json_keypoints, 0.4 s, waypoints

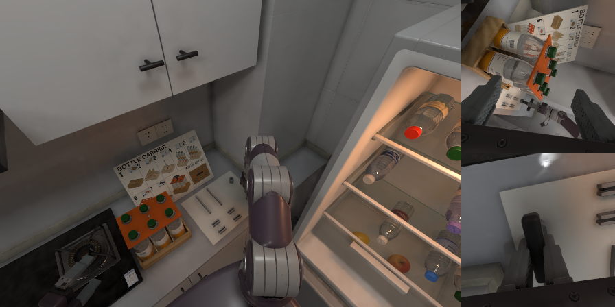R 428 -471 880, 0 0 -100, -9 100 0, 19. L 394 188 1067, 62 -69 -38, 26 -28 92, 94. Base. Head -36 46. Camera 9 -49 1760, 56 -41 -72, -59 -81 0
{"right": {"points": [428.1, -471.1, 1000.4, 429.6, -490.9, 880.4, 426.2, -452.0, 880.3]}, "left": {"points": [319.8, 271.1, 1112.6, 408.5, 172.5, 1119.6, 379.1, 204.4, 1014.2]}, "base": [0.0, 0.0, 0.000], "head": [-0.629, 0.803]}

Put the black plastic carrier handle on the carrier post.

{"right": {"points": [452.3, -378.5, 1089.1, 457.9, -386.8, 969.1, 447.2, -369.8, 969.1]}, "left": {"points": [319.3, 271.9, 1112.6, 408.0, 173.2, 1119.6, 378.6, 205.1, 1014.2]}, "base": [0.0, 0.2, 0.000], "head": [-0.627, 0.803]}
